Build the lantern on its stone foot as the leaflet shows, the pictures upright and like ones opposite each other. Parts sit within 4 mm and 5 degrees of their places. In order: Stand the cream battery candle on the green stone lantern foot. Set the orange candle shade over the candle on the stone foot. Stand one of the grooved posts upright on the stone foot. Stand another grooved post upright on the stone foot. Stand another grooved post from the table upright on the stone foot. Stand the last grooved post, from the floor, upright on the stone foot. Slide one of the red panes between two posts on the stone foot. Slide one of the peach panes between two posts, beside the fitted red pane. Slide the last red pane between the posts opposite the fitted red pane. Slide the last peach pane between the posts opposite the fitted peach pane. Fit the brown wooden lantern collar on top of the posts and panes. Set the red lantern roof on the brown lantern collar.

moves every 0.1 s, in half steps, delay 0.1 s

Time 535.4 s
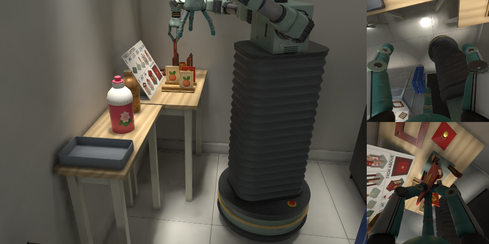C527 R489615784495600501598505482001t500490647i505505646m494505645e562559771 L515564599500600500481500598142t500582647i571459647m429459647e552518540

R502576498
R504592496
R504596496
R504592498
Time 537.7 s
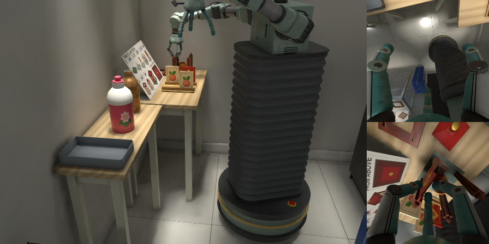C527 R489638784495600501599505484024t500478647i516511646m484510646e561564770 L515564599500600500481500598142t500582647i571459647m429459647e552518540

R492450433502416496500m498501500
R489470415502404496500
R487482403502400496500
R488486401502398498500
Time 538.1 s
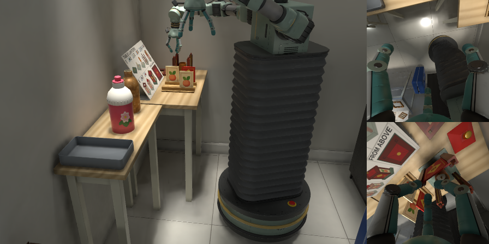C527 R488628776496600499597504524030t500477646i520512646m481512646e561562770 L515564599500600500481500598142t500582647i571459647m429459647e552518540

R488488399502398498500
R490490401502398498500
R489498403502400496500
R489512413502404496500
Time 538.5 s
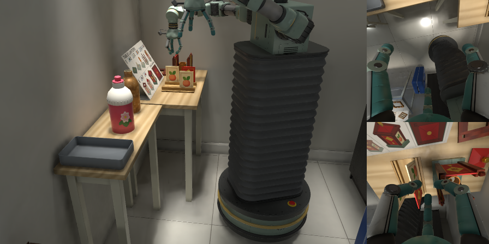C527 R485627760498600499568502574030t500477646i520512646m480512646e557561768 L515564599500600500481500598142t500582647i571459647m429459647e552518540

R492528431502416498500
R496544458500436498500
R501542480500460500500
R502528492500480500500
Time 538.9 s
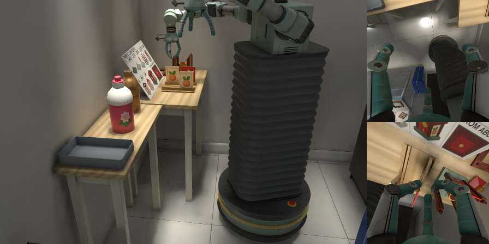C527 R484631747500600500524500597030t500477646i520512646m480512646e552562765 L515564598500600500481500598142t500582647i571459647m429459647e552518540

hold
hold
hold
hold
